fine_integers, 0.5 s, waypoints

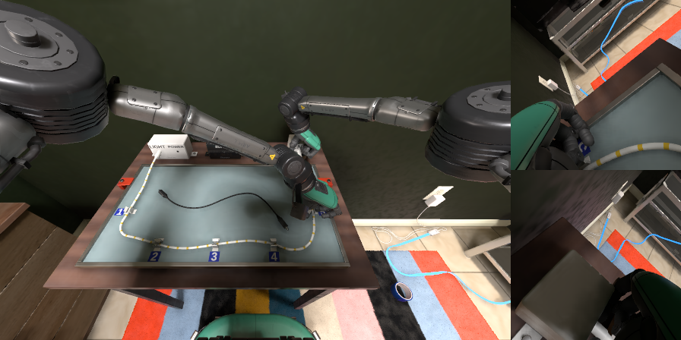R 633 -155 16, -2 21 -98, 11 -97 -21, 8, tips 15 31 107, 18 62 107, 6 45 64, -10 43 57, -22 41 52. L 403 -162 -3, -1 1 -100, 4 100 1, 18, tips 18 -24 107, 17 -70 108, 7 -43 74, -10 -40 65, -22 -39 57. Base. Head 0 35. Camera 171 0 429, 69 0 -72, 0 -100 0
63275,-15520,1579,-29220,-1709,98,784,1499,3070,10680,1789,6233,10741,646,4476,6367,-1046,4268,5678,-2205,4119,5179,40311,-16237,-321,-604,-31340,-155,1817,1750,-2356,10691,1710,-7034,10760,654,-4312,7369,-1018,-4004,6539,-2169,-3932,5741,0,0,0,21,6143

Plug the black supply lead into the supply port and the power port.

62185,-16030,4838,-29092,-362,-65,1572,1699,2570,10580,1709,6829,10757,645,4410,7330,-1032,4109,6370,-2148,3895,5815,40267,-16132,1877,-748,-31344,-167,1730,1717,-2410,10624,1710,-6934,10760,655,-4316,7385,-1031,-4017,6543,-2075,-3932,5942,-23,-10,-5,29,6148
